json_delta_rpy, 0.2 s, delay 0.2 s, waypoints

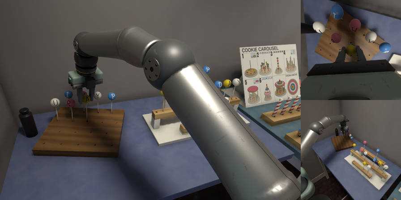R 725 237 137, 14 10 -98, 31 -95 -5, 32. Base. Camera 45 266 543, 78 -35 -52, -37 -93 6

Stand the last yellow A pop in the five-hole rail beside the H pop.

{"arm": {"position": {"x": -13.5, "y": -38.5, "z": 74.1}, "rotation": {"roll": 0.1, "pitch": -0.2, "yaw": 0.0}, "grip": 0.28}, "base": {"forward": 0.0, "left": 0.4, "turn_left": 0.0}}
